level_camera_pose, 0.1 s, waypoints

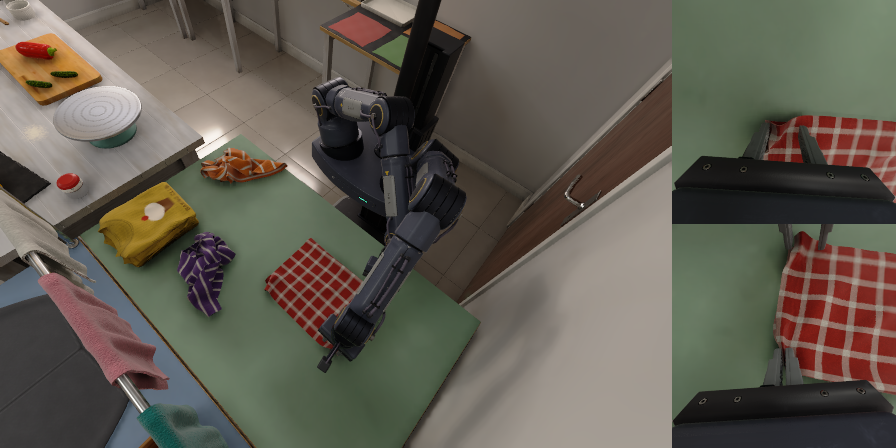R 179 924 307, -20 89 -42, -90 0 44, 4. L 59 918 167, -14 99 0, -75 -11 65, 41. Base. Camera 1747, 6 86 51, 100 -7 0
R545731327480589458410500544004 L515730292486599500425489565041 B500500500

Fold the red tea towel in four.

R545731327480589458410500544002 L515731295494600494424499565041
